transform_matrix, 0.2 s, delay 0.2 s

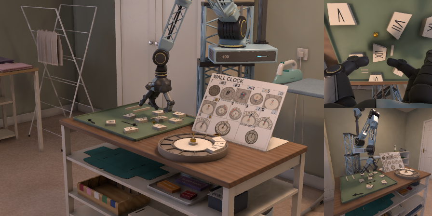R 373 -426 62, -2 0 -100, -79 -61 2, 45, tips 0 -35 158, 30 125 156, 0 33 160, -30 123 159. Base. Camera 2711 -592 708, -96 7 -26, 7 100 0
matrix: 0.612 -0.791 -0.018 0.373 -0.791 -0.612 -0.004 -0.426 -0.008 0.016 -1.000 0.062; gripper: 0.045; thumb: 0.000 -0.035 0.158; index: 0.030 0.125 0.156; middle: 0.000 0.033 0.160; ring: -0.030 0.123 0.159
base: 0.000 0.000 0.000

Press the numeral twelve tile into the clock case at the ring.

matrix: 0.614 -0.789 -0.019 0.365 -0.789 -0.614 -0.005 -0.428 -0.008 0.019 -1.000 0.047; thumb: 0.000 -0.035 0.157; middle: 0.000 0.032 0.159; ring: -0.030 0.125 0.157
